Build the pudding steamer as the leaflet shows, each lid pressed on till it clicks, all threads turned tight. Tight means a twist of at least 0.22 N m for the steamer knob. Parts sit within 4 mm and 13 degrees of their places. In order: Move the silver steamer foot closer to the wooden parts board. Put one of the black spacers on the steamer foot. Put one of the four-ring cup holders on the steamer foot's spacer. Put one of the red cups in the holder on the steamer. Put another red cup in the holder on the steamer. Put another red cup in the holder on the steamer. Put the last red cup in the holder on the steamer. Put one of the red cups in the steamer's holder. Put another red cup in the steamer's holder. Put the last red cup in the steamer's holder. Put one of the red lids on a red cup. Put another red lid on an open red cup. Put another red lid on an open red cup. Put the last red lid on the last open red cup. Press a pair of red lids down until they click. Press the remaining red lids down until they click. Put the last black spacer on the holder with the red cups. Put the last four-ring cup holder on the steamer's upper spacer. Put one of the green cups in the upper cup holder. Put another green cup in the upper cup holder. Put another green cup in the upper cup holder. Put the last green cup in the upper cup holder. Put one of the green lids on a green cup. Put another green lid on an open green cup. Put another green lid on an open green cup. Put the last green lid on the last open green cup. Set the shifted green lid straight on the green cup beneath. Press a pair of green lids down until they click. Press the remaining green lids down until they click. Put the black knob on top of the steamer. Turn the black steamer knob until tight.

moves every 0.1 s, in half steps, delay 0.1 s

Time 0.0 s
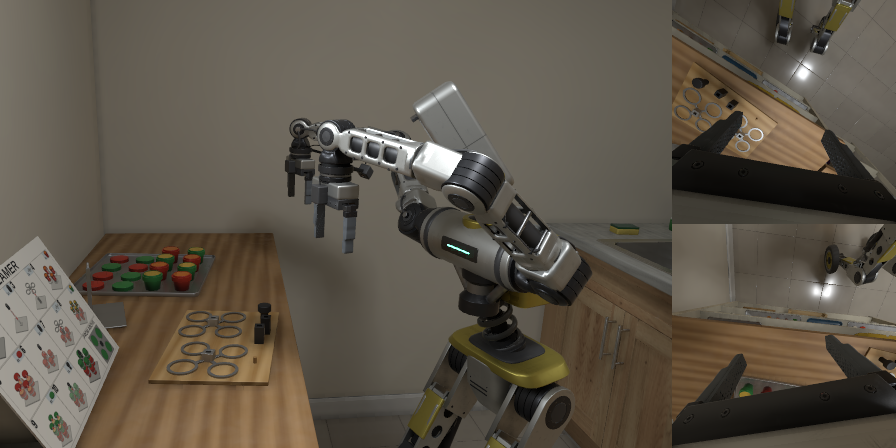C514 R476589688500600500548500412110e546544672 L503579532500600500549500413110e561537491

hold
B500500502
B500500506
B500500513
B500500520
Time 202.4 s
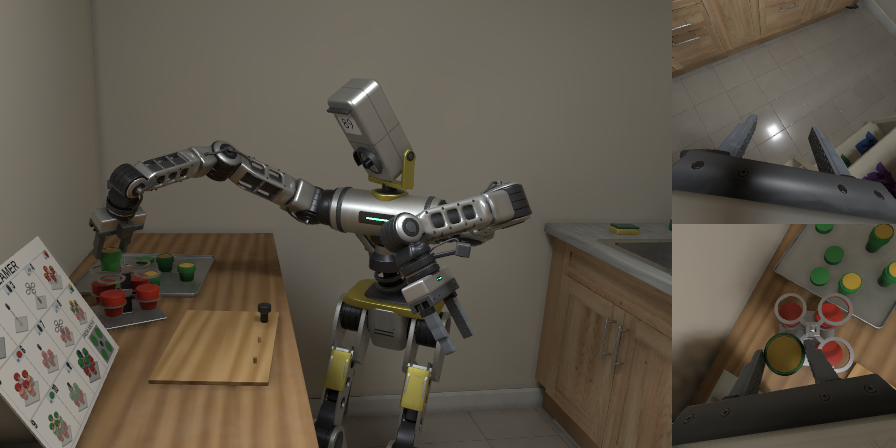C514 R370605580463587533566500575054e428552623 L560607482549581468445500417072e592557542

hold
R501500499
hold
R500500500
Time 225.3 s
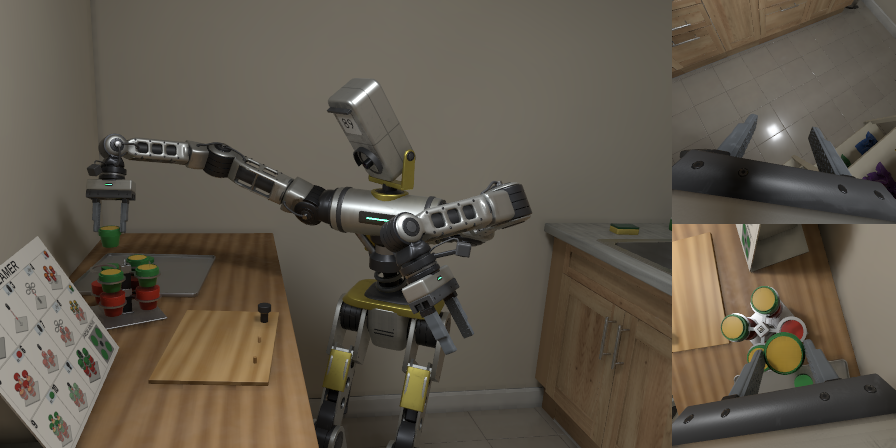C514 R361598604504594466401500488054e420557659 L561607482549581468445500417072e592557542

R489520468499468501500e494530407
R492532479499480501500e496528449
R497542492
R499532501
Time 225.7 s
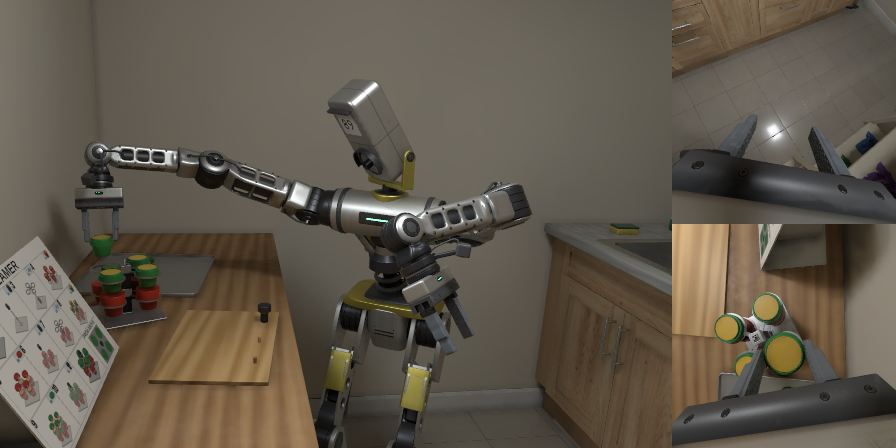C514 R359603597511594468406500467054e419561642 L561607482549581468445500417072e592557542

R500514503
R500504500
hold
hold
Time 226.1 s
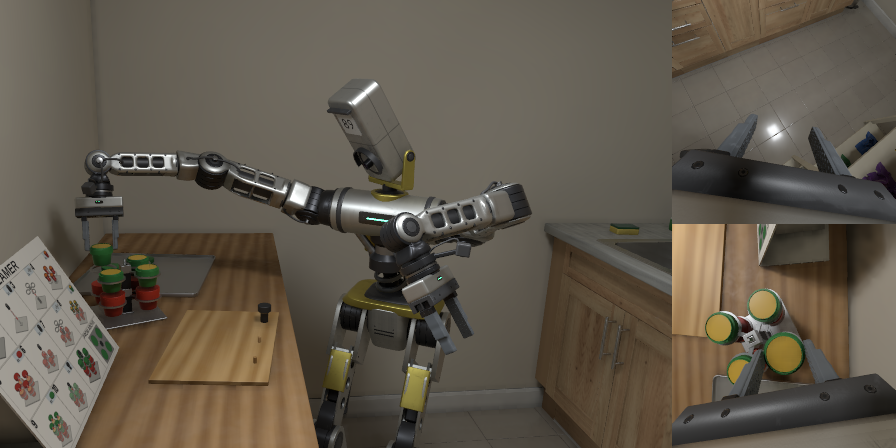C514 R359607597511594468406500467054e418562644 L561607482549581468445500417072e592557542

R500502503
R500518503
R500532506
R500540503
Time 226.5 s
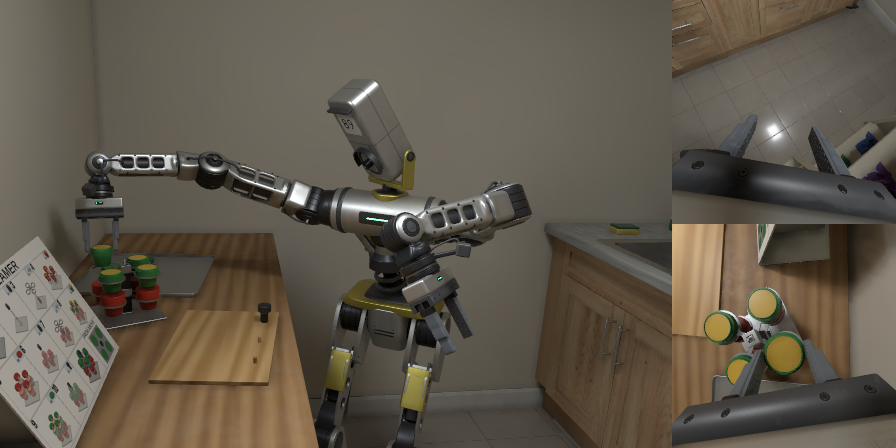C514 R359609597511594468406500467054e418562645 L561607482549581468445500417072e592557542

R500536500
R500528500
R500518503
R500508500
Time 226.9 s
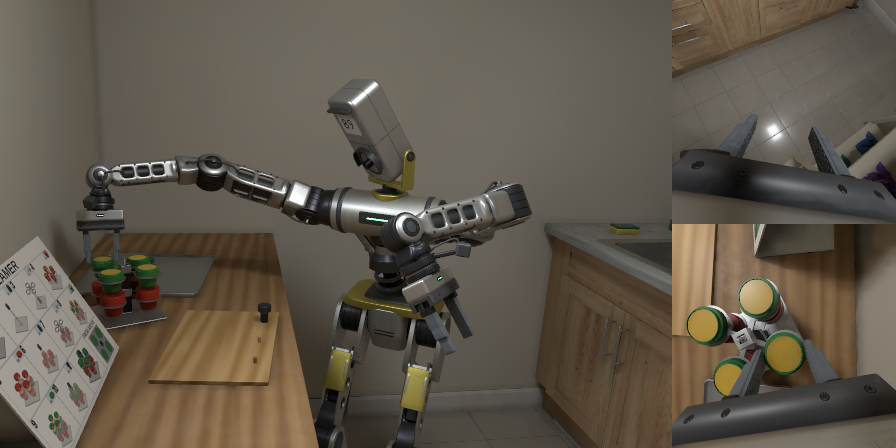C514 R359616598511594468406500467054e417564648 L561607482549581468445500417072e592557542

R500502500
hold
hold
R500500500500500500520
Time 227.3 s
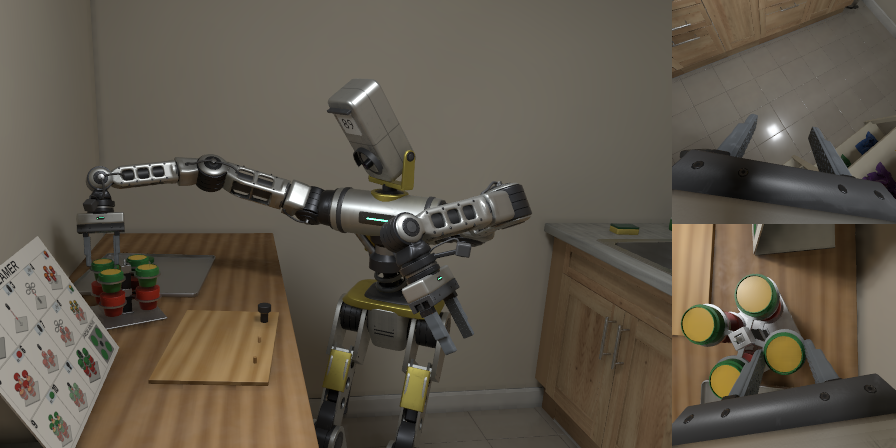C514 R359618598511594468406500467054e417564648 L561607482549581468445500417072e592557542

hold
hold
hold
R500484500
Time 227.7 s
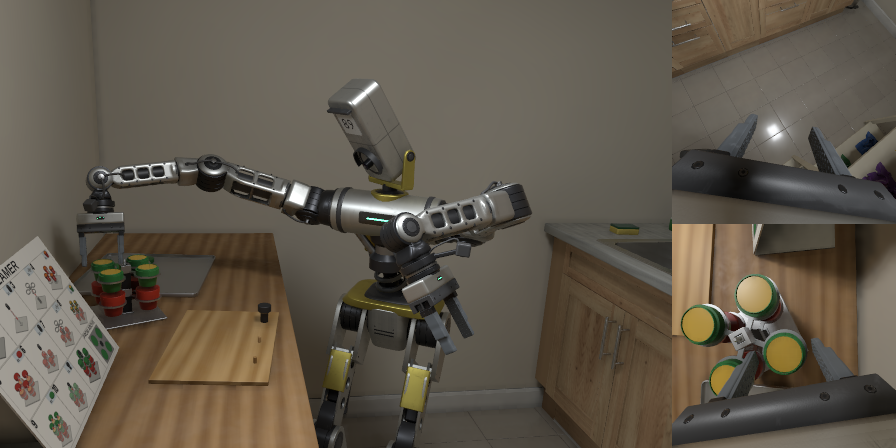C514 R359618598511594468406500467074e417564648 L561607482549581468445500417072e592557542

R500458500
R498442514500514500500
R494446541500536500500
R491460565500554500500
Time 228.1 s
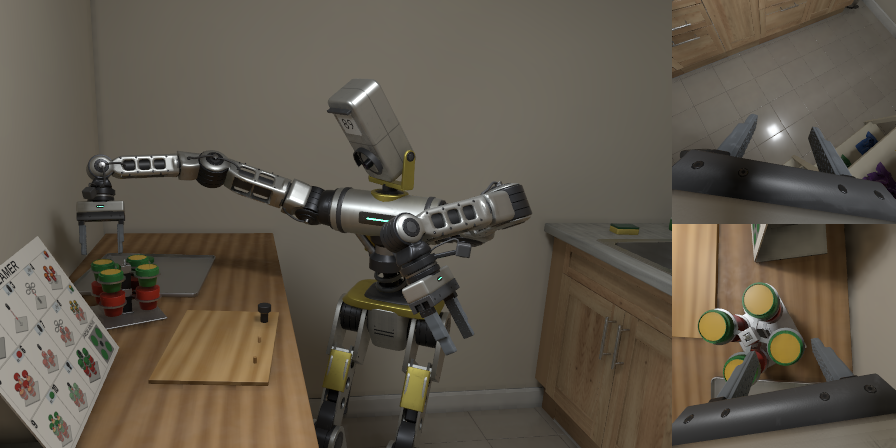C514 R358609600509594467403500474074e418562648 L561607482549581468445500417072e592557542

R489486572500560500500e507494603
R489508570501558499500e511508593
R489516567500558500500e515504580
R489516572500562500500e525494573
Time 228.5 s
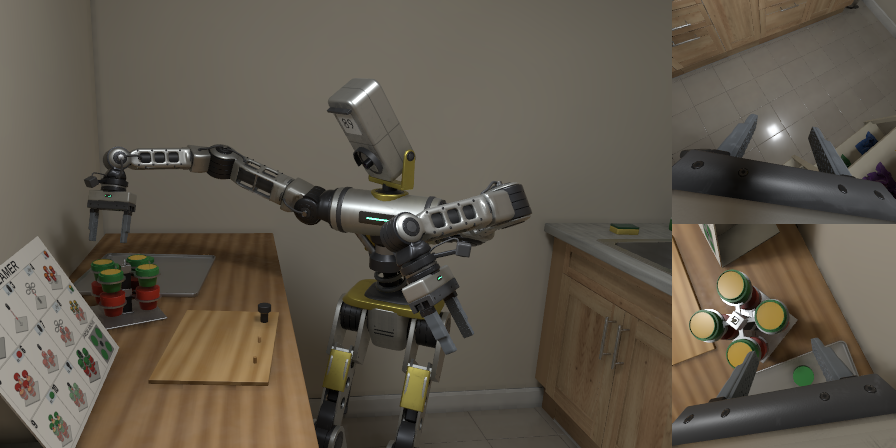C514 R356607615495594467401500516074e420559669 L560607482549581468445500417072e592557542

R490518581500568500500e530482564
R489522588500574500500
R486524602501584499500
R487528619501596499500
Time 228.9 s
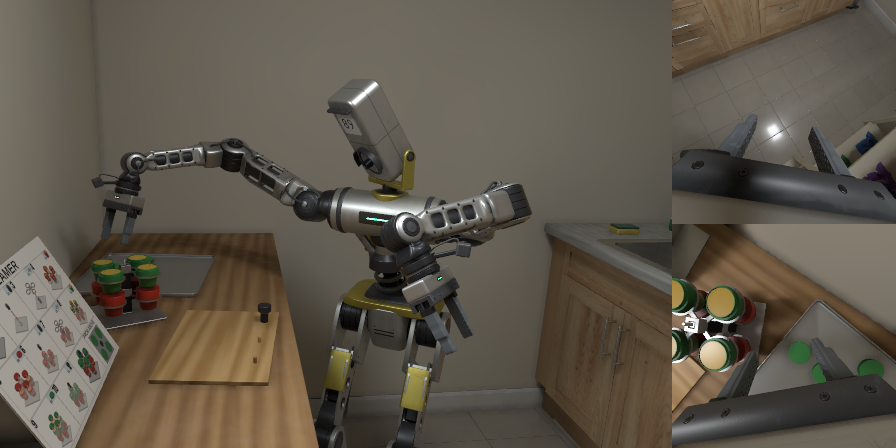C514 R354611632478594473422500562074e427556682 L561607482549581468445500416072e592557542

R486530629501602499500
R488532629500604500500
R490532628501604501500
R491530629503604500500
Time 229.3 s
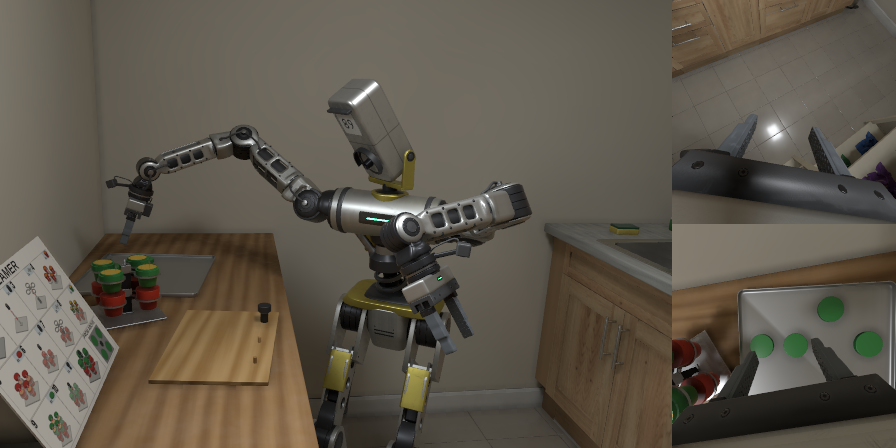C514 R352618658466594494485501599074e434546686 L561607482549581468445500417072e592557542

R493528628501604499500
R493530628500604500500
R495530625501602501500
R498532619501598501500
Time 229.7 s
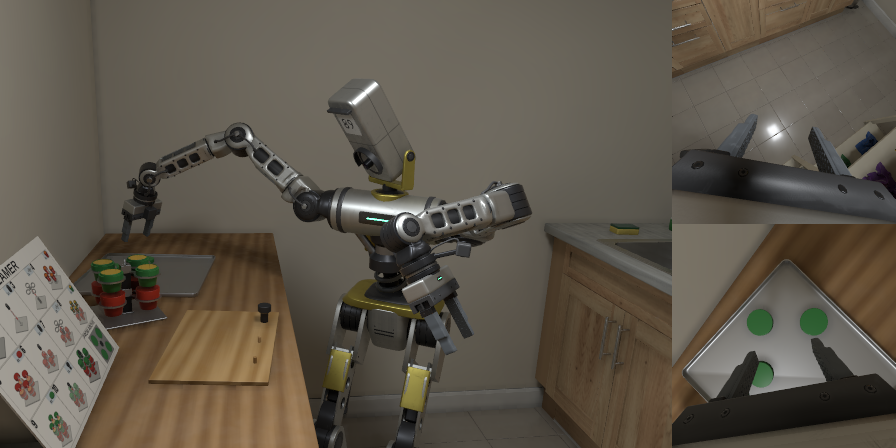C514 R350625686472594519557500582074e433544681 L561607482549581468445500417072e592557542

R500538588500572500500
R500546550501540499500
R499534518501516499500
R499516504
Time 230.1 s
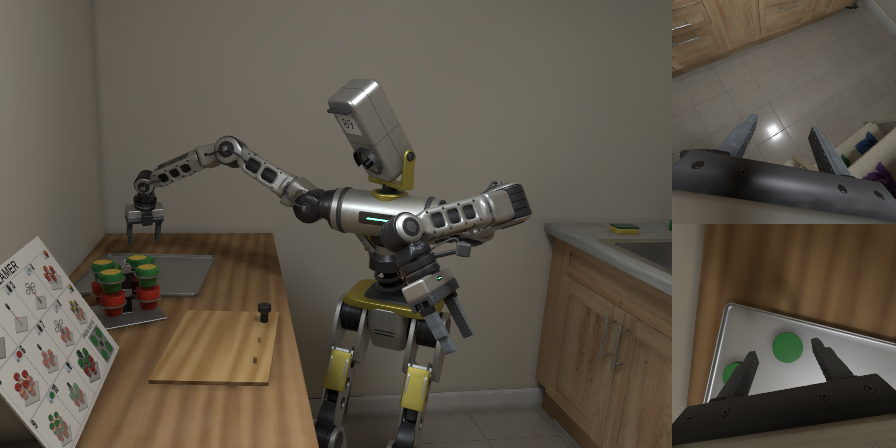C514 R350633702484594530587499549074e426553678 L561607482549581468445500417072e592557542

R500504500
hold
hold
hold
R503514497
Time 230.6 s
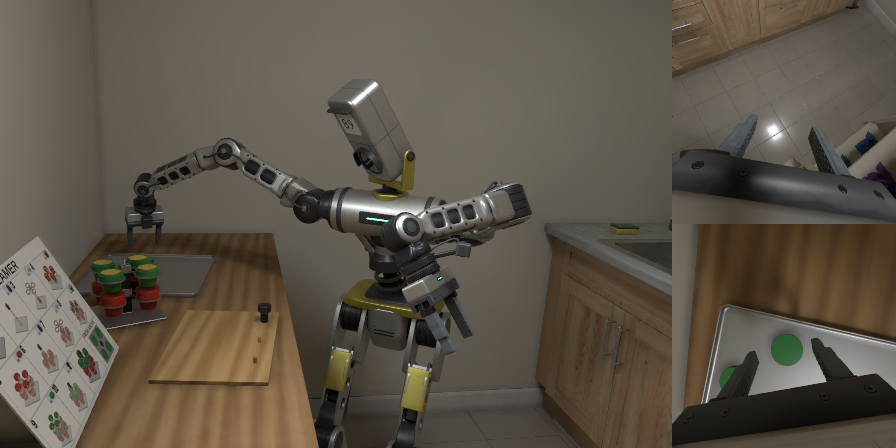C514 R350634702484594530588499548074e425555678 L561607482549581468445500417072e592557542

R505532494
R504546496500502500500
R501548499
R500544500
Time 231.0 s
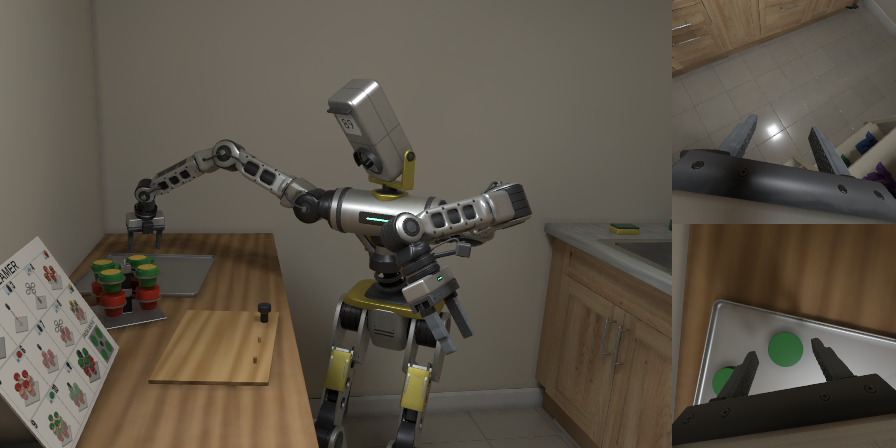C514 R351641701484594530588500548074e424558678 L561607482549581468445500417072e592557542

R500534500
R500518500
hold
R500500500
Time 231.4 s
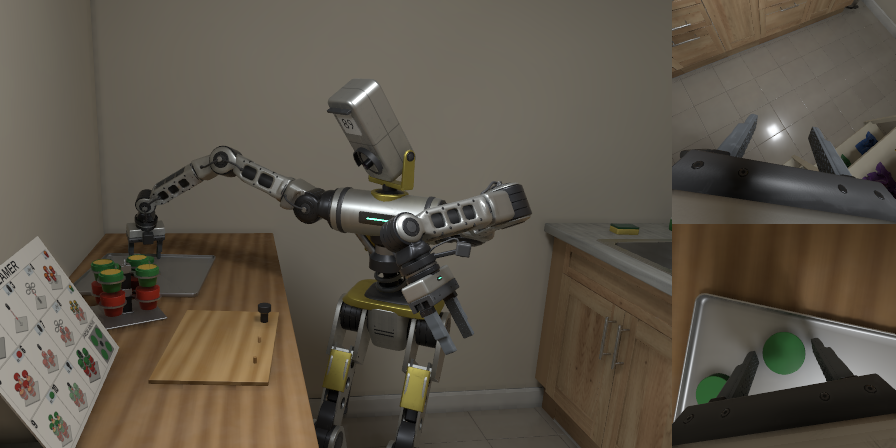C514 R351647701484594530588500548074e423560678 L560607482549581468445500417072e592557542

hold
R500502500500500500481
hold
R500500500
hold
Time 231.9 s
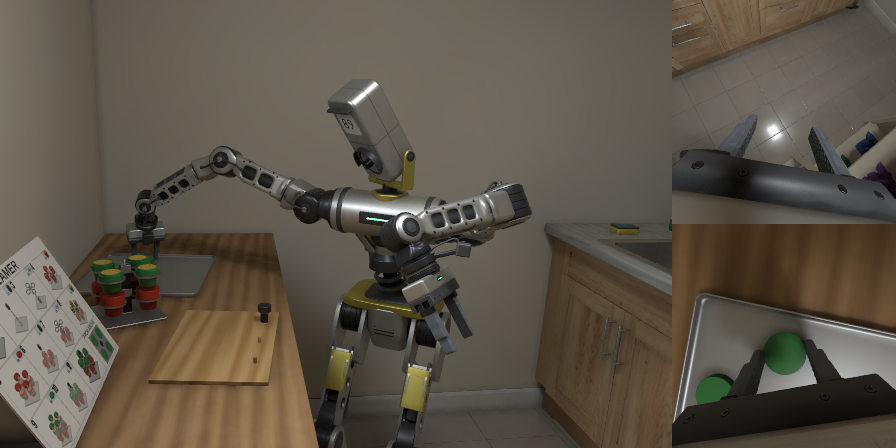C514 R351647701484594530588500548057e423560678 L561607482549581468445500417072e592557542

R501496499500498500500
R500476492500492500500
R499456477500480500500
R498450443500450500500
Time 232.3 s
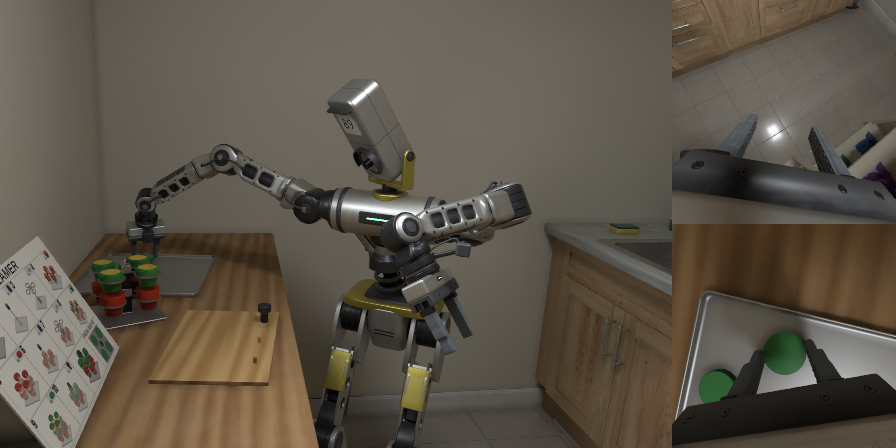C514 R351644700483594529586500551057e423559678 L560607482549581468445500417072e592557542

R500454409500422500500
R500456392500408500500
R501458388500404500500
R501458388500404500500
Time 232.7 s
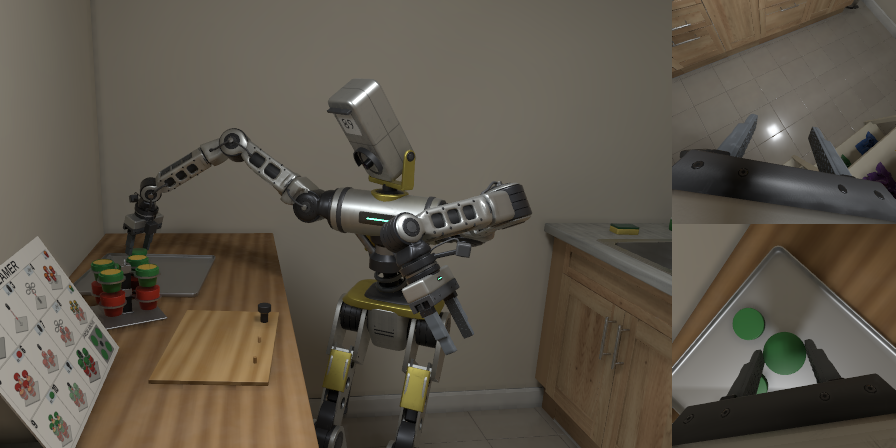C514 R351633678468594513536500593057e431547680 L561607482549581468445500417072e592557542

R504458388499404499500
R504458388499404499500
R506460388499404499500
R506458388500404500500
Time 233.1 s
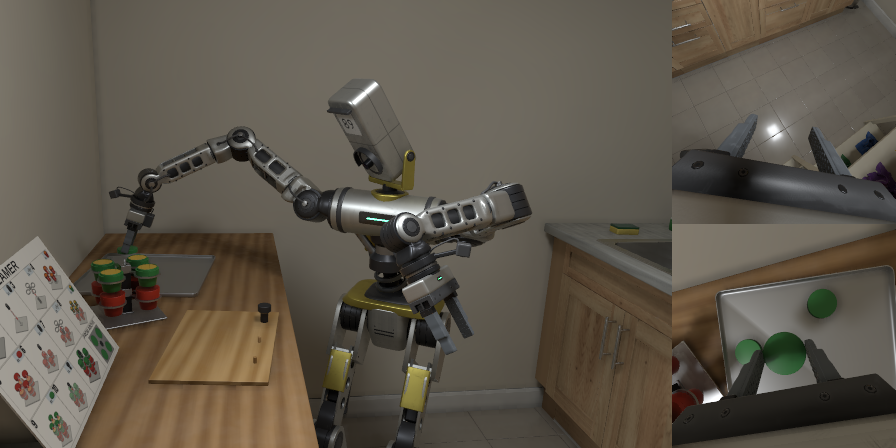C514 R351625657467594492476500597057e433548685 L561607482549581468445500417072e592557542

R509458388500404500500
R510460396499408499500
R510464402499412499500
R509470418499426501500
